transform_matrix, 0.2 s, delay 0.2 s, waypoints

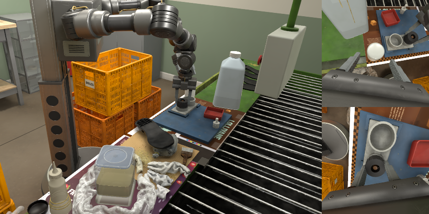R 546 -256 874, 0 0 -100, 98 -22 0, 49. L 604 -49 939, 30 -49 -82, -85 -52 0, 85. Base. Camera 292 -1412 1438, 11 88 -46, 99 -10 5
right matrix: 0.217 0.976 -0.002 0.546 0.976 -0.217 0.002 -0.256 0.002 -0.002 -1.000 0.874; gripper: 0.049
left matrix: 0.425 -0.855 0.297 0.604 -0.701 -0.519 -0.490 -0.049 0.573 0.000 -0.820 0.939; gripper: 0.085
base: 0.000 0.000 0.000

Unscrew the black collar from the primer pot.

right matrix: -0.635 0.772 -0.003 0.545 0.772 0.635 0.000 -0.257 0.001 -0.002 -1.000 0.875; gripper: 0.039
left matrix: 0.427 -0.855 0.294 0.604 -0.700 -0.518 -0.491 -0.049 0.573 0.004 -0.820 0.939
